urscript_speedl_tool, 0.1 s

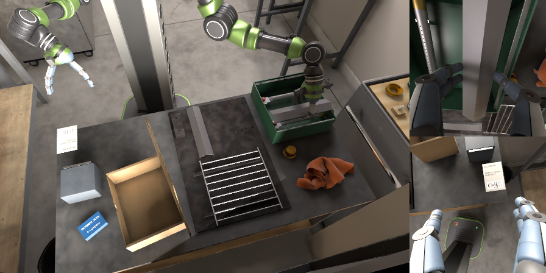R -495 763 661, 10 87 -49, -98 0 -21, 126, tips 0 -75 146, 12 74 147, -12 74 147. L 386 860 631, 0 100 1, 25 1 -97, 54, tips 0 37 145, 12 -33 147, -12 -33 146. Base. Camera 982, 0 86 51, 100 0 0

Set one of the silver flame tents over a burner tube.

speedl(in_tool([0.000, 0.000, 0.000, 0.00, 0.00, 0.00]), a=5) # right
rq_move(0) # right
set_thumb([0.000, 0.000, 0.000]) # right
set_index([0.000, 0.000, 0.000]) # right
set_middle([0.000, 0.000, 0.000]) # right
speedl(in_tool([0.000, -0.004, 0.091, 0.00, 0.00, 0.00]), a=5) # left
rq_move(177) # left
set_thumb([0.000, 0.000, 0.000]) # left
set_index([0.000, 0.000, 0.000]) # left
set_middle([0.000, 0.000, 0.000]) # left
set_base([0.000, 0.000, 0.00])
